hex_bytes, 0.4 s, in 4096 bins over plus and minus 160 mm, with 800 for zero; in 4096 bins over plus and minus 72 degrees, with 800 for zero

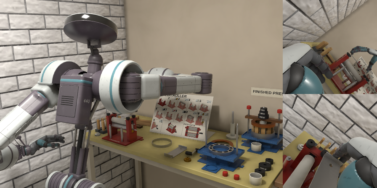R -126 477 1813, 5 100 7, -76 0 65, 119, tips 22 -27 144, 30 141 147, 6 141 149. L -522 592 1546, 100 4 -6, -6 3 -100, 60, tips 21 -18 153, 30 -98 155, 6 -98 154. Base. Camera 675, -1 20 98, 100 5 0

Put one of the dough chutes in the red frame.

8187FA97A7F183680B0008008008008008008008008008008008008008008008007F6800800800800800800800800800800800800
